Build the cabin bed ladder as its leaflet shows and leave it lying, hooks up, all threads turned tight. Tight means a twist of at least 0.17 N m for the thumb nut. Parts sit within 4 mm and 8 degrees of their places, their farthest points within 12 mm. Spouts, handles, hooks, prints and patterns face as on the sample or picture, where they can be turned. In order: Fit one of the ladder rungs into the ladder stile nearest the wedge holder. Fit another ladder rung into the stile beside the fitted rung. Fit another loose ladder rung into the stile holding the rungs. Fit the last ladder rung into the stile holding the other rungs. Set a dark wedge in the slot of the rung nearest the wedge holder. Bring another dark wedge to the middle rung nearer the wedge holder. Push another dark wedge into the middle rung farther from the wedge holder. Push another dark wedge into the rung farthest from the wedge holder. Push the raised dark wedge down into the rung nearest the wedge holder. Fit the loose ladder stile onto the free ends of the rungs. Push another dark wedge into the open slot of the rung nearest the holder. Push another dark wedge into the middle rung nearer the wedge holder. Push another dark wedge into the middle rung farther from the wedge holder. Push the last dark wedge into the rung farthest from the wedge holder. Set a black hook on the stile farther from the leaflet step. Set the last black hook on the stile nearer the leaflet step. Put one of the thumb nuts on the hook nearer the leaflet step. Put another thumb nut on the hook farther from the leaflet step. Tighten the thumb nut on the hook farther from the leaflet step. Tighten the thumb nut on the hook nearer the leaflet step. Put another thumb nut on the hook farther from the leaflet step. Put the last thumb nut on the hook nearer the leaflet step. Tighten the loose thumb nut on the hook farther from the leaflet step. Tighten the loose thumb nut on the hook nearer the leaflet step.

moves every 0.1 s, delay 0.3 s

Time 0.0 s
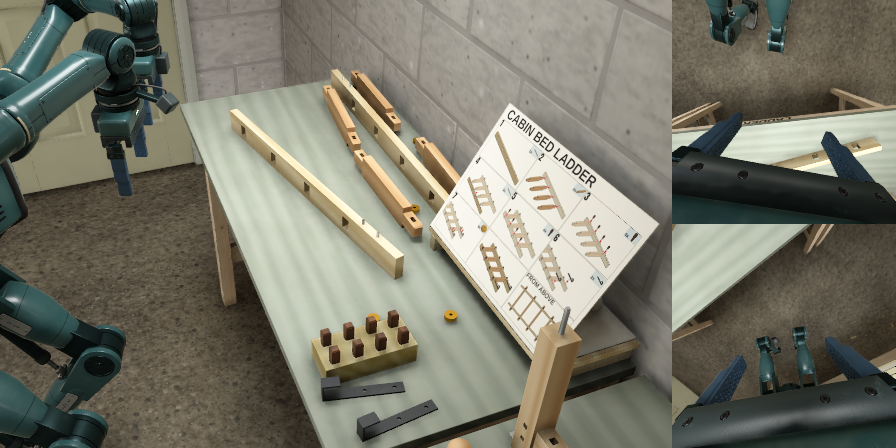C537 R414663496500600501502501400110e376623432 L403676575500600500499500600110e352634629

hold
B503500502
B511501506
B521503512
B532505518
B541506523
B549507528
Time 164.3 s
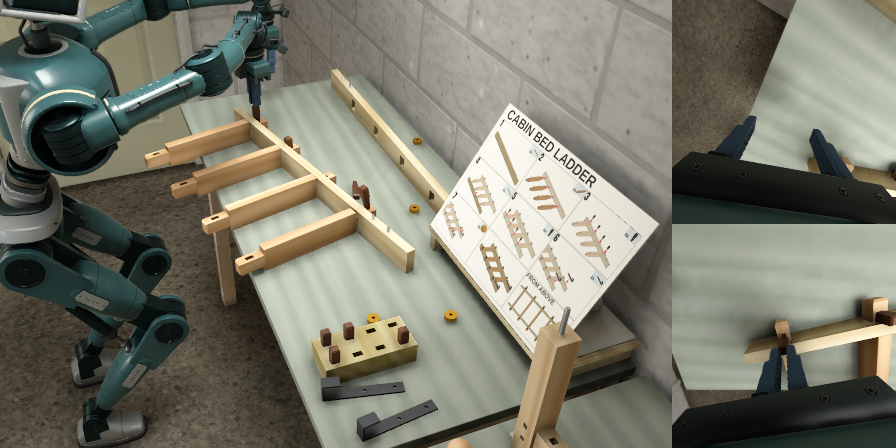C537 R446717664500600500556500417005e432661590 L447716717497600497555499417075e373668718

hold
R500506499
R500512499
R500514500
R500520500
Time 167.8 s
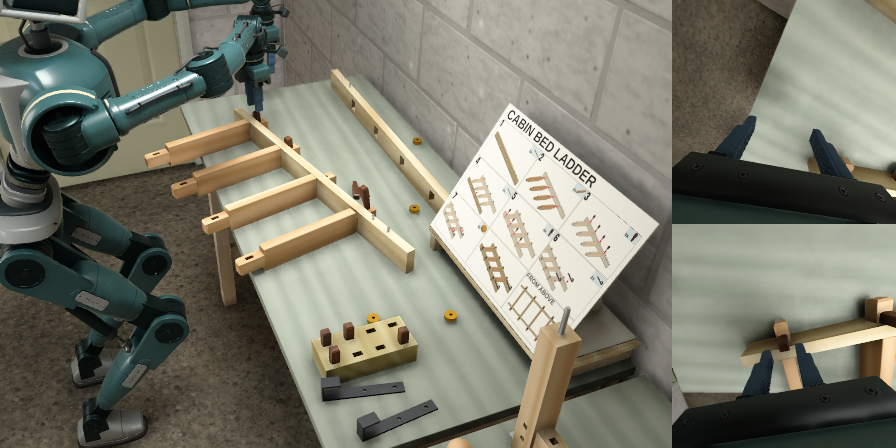C537 R445720664500600500556500417032e432662590 L447716717497600497555499417075e373668718

R500497500
hold
hold
hold
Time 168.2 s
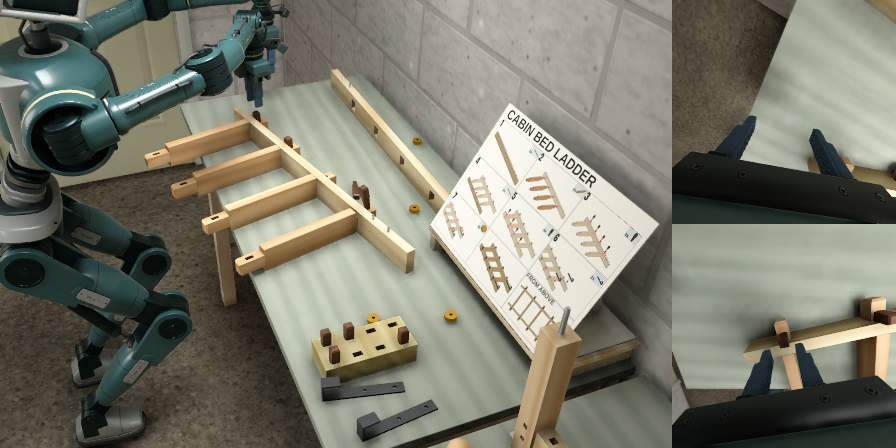C537 R445716664500600500556500417032e432660590 L447716717497600497555499417075e373668718

B500497500
B500490500
B500483500
B500476499
B500472499
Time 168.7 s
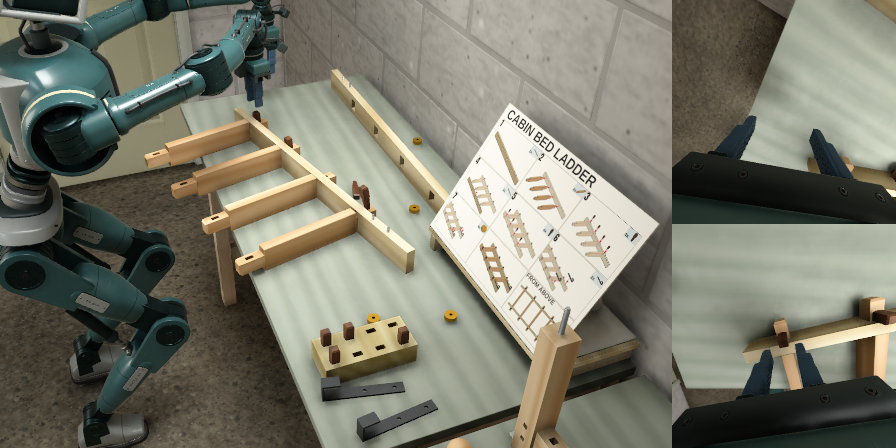C537 R446716663500600500556500417032e432660589 L447717716497600497555499417075e374668717

B500469499
B500468499
B500469500
B501471500
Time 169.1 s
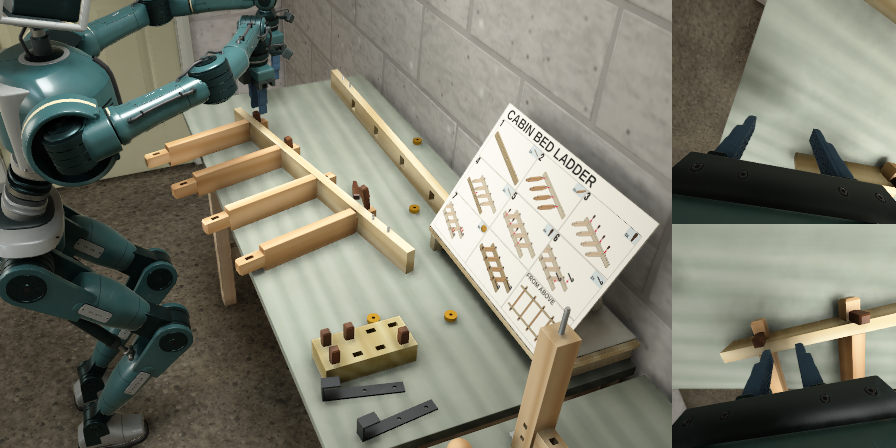C537 R450716652500600500556500417032e435660580 L451716706497600497555499417075e377668708

B501475499
B500481499
B500487500
hold
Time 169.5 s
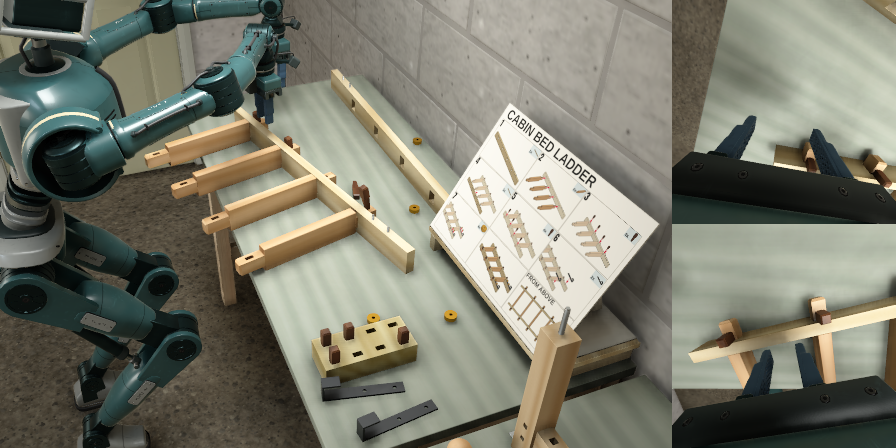C537 R455716639500600500556500417032e441660567 L456716693497600497555499416075e382668695

hold
hold
hold
hold
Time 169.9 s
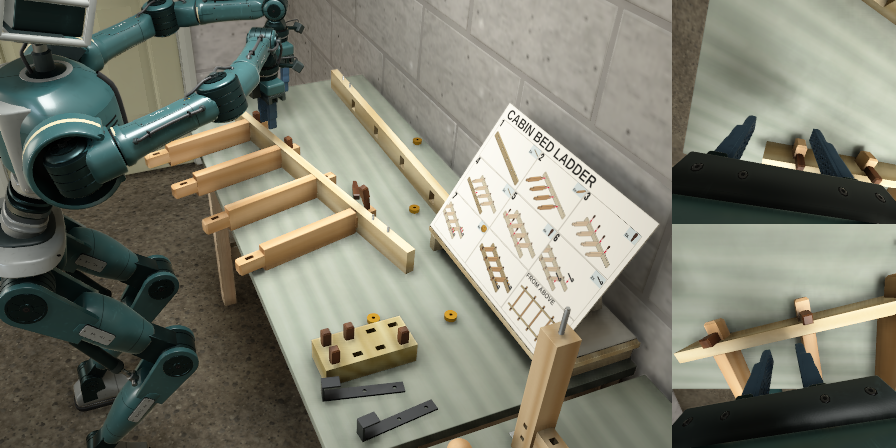C537 R457716635500600500556500417032e443660561 L458716688497600498555500416075e385668689

hold
R508498491500500500503
R516497479
R525496468
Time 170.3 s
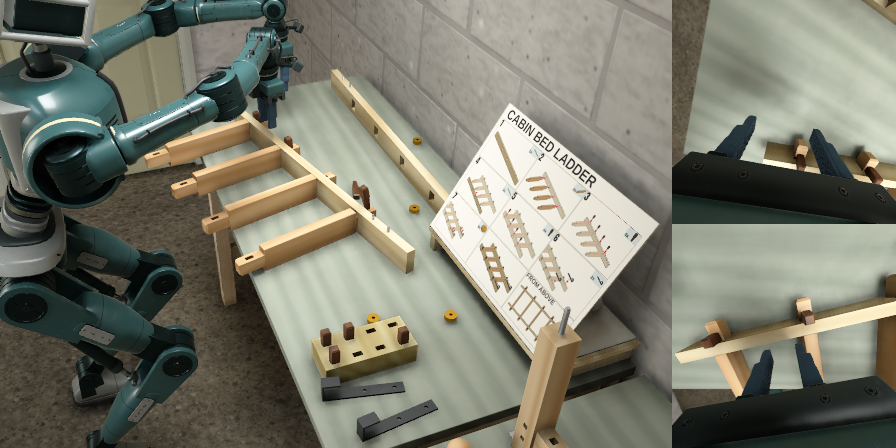C537 R457716635500600500556500417032e443660561 L458716689497600497555499416075e385668690

R530495462
R533494459e513495464
R533494458e511495467
R533494458e509497467
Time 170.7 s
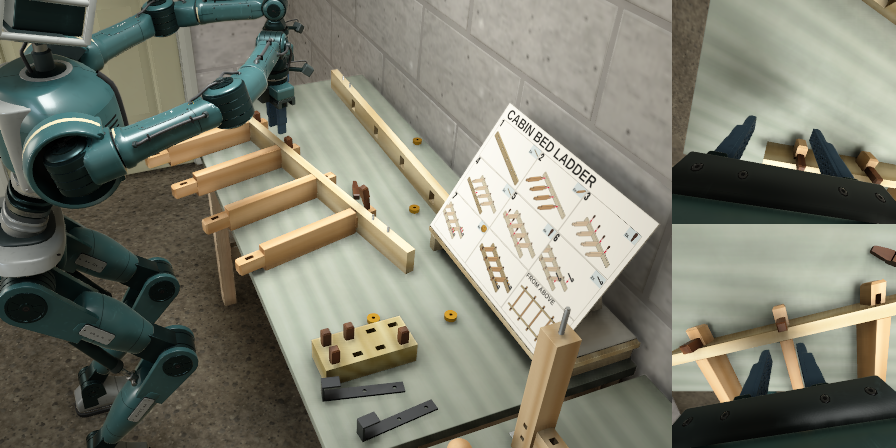C537 R465715625500600500556500417035e447660553 L458716689497600497555499416075e385668690

R534494458e507498469
R533495458e505499471
R533495458
R533494458
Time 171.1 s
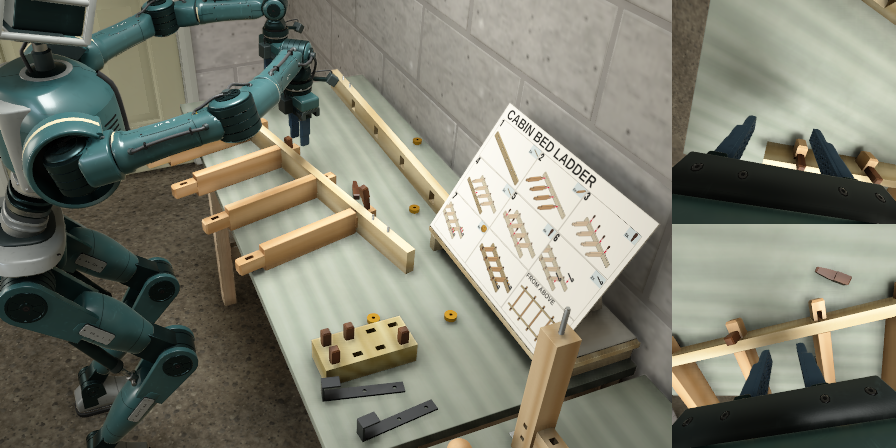C537 R480712606500600501556500417035e452658537 L458716689497600497555499416075e385668690

R533494458
R533495459
R533495459e500499486
R533495459e499498489
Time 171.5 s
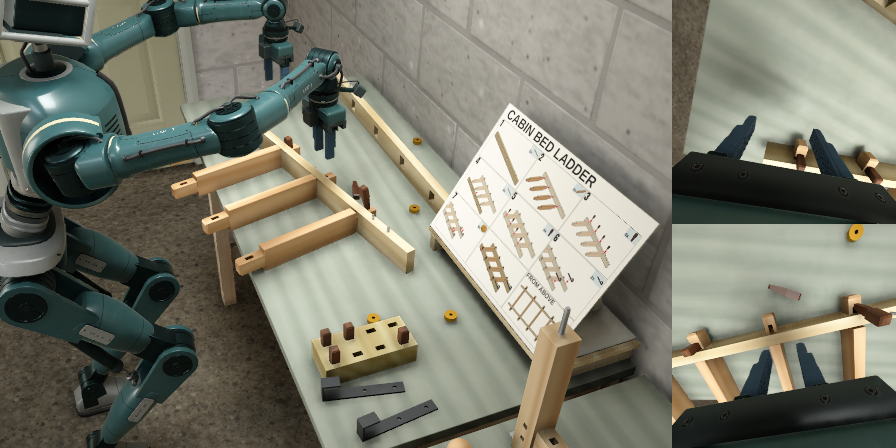C537 R496709585500600501556501417035e454659522 L458716689497600497555499416075e385668690

R530496461
R523502470
R515507481
R507505492
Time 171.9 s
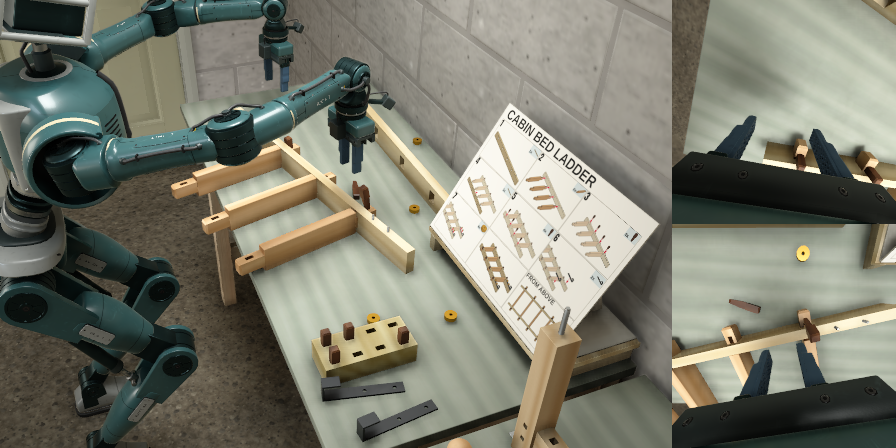C537 R509707569500600501556501417035e454659518 L458716689497600497555499416075e385668690

R502502498
hold
hold
hold
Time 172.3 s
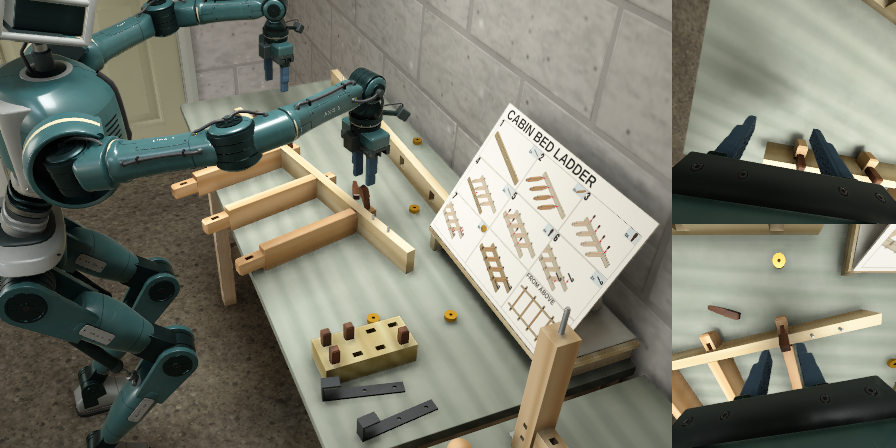C537 R515709561500600501556500417035e455661517 L458716689497600497555499416075e385668690

R500503500502500497500
R500506500504500493500
R500507499505500491500
R500508500506499492500
R500513500505499494500
R500516500
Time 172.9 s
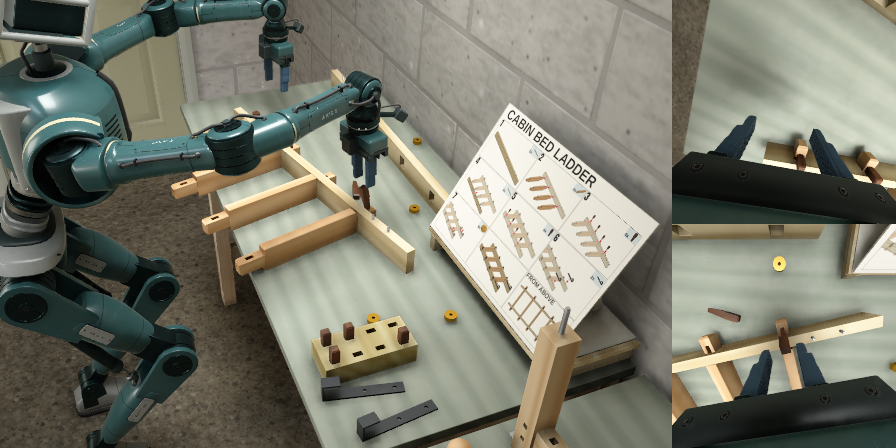C537 R515711561506600503556500417035e454661512 L458717689497600497555499416075e385668690

R500510500
R500503500
hold
R500500500500500500465
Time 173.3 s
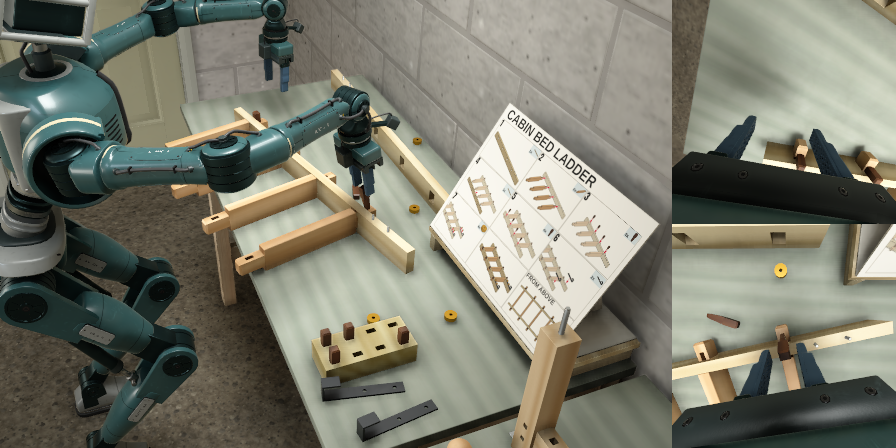C537 R515716561515598510556500417035e453664504 L458716689497600497555499416075e385668690

hold
hold
hold
hold
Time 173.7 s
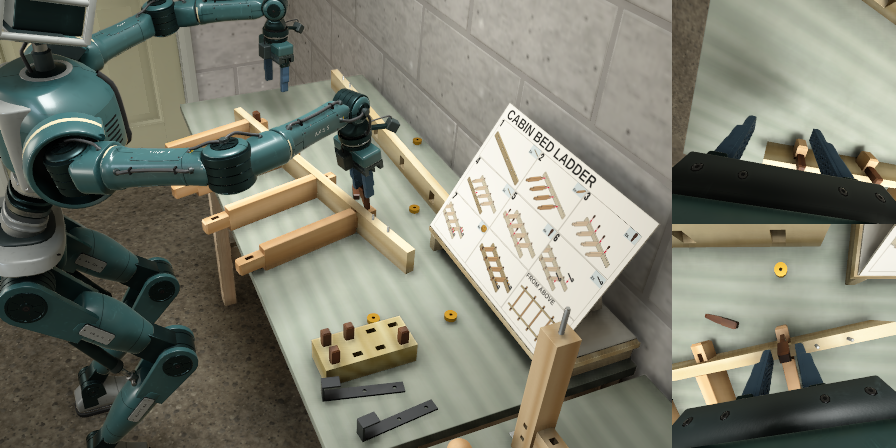C537 R515717561515598510556500417023e453664503 L458716689497600497555499416075e385668690

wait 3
R500496500499500501500
R501493500499500502500
R502493502497500505500
R503494503495500507500
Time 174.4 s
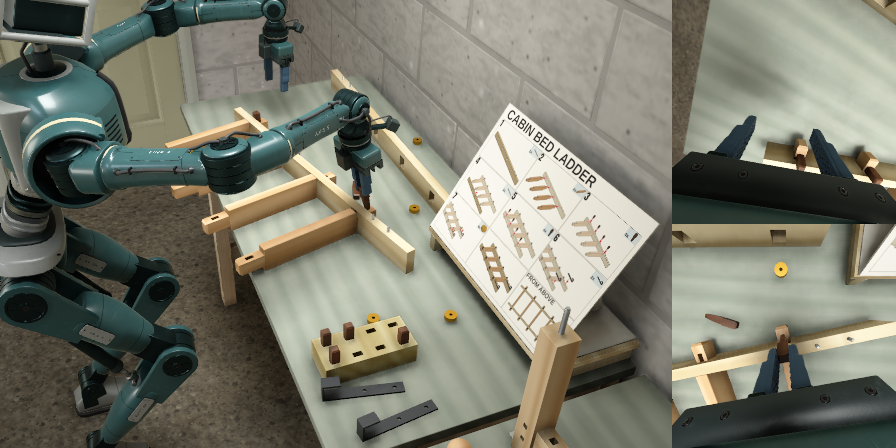C537 R515717561515598510556500417014e453664504 L458716689497600497555499416075e385668690

R503496503494500508500
R503495503494500508500
R502497502494500507500
R501499502495500505500
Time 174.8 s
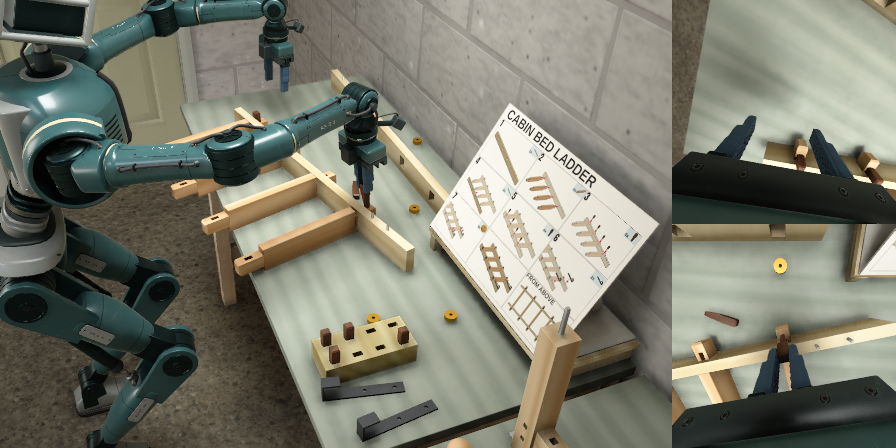C537 R516715562506600505556500417014e455664511 L458716689497600497555499416075e385668690

R500501500498500503500
R500501500
hold
hold
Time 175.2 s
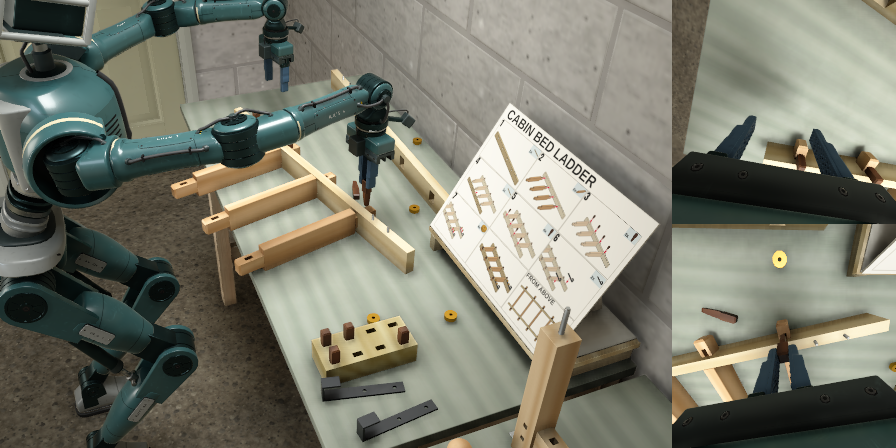C537 R516714563496600497557500418014e455664526 L458717689497600497555499416075e385668690

hold
R500503499499501501500
R499506498498501503500
R499508499498500503500
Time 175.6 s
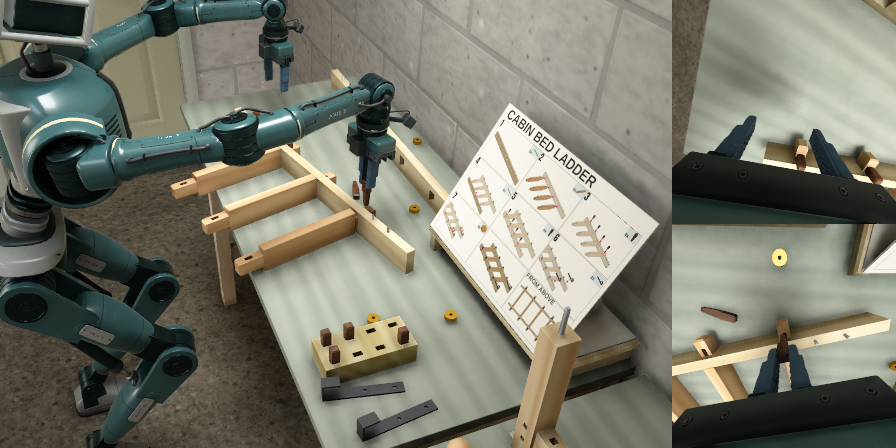C537 R516714563495600497557500418014e455664527 L458717689497600497555499416075e385668690

R499510499498500502500
R500513499
R500515500
R500519500
